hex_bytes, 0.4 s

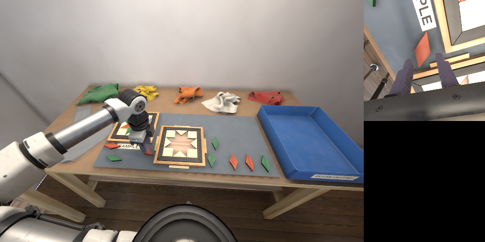R -148 483 344, 0 100 1, 14 -1 99, 38. Base. Camera 545, 0 71 71, 100 0 0

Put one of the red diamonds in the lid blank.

8367EE8497FC7F9862A86800800800
